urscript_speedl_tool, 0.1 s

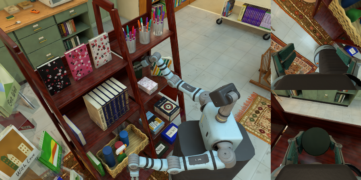R -32 1057 1293, -65 66 37, 50 1 87, 69. L -58 1287 458, 0 100 0, -1 0 100, 120. Camera 2076, -3 72 69, 100 4 0

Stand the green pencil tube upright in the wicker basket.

speedl(in_tool([0.033, 0.000, -0.032, 0.00, 0.00, 0.00]), a=5) # right
rq_move(138) # right
speedl(in_tool([0.000, 0.000, 0.000, 0.00, 0.00, 0.00]), a=5) # left
rq_move(0) # left
